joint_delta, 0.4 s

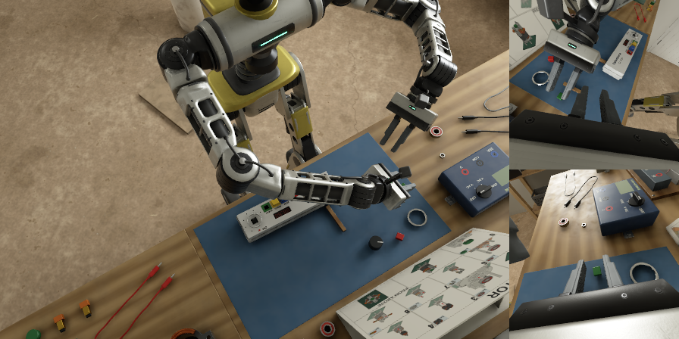R joints 79 7 -104 64 -44 33 -64, 499 151 906, 0 80 -60, 100 0 0, 32. L joints 26 55 -26 118 -88 66 -35, 416 149 981, 22 -73 -64, -96 -29 0, 22. Torso joints 434. Base. Camera 767 -363 1958, -43 17 -89, 51 86 -9

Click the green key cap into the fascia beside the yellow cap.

R487494506484500508483500 L455556554465564489437500 B500500500
